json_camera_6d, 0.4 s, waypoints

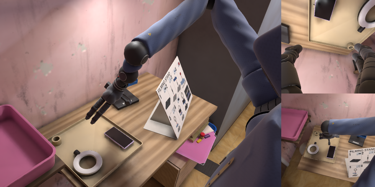R -179 70 1035, -50 56 66, -46 48 -75, 145, tips 0 -85 177, 15 83 178, -15 84 178. Base. Camera 851, 8 -81 -58
{"arm": {"position": [-0.179, 0.070, 1.035], "rotation": [0.735, 0.678, -0.015, -0.456, 0.478, -0.751], "gripper": 0.145, "thumb": [0.000, -0.085, 0.177], "index": [0.015, 0.083, 0.178], "middle": [-0.015, 0.084, 0.178]}, "base": [0.000, 0.000, 0.000]}

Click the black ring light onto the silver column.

{"arm": {"position": [-0.204, 0.166, 0.983], "rotation": [0.873, 0.407, 0.269, -0.058, 0.634, -0.771], "gripper": 0.146, "thumb": [0.000, -0.084, 0.177], "index": [0.015, 0.083, 0.178], "middle": [-0.015, 0.084, 0.179]}, "base": [0.000, 0.000, 0.001]}
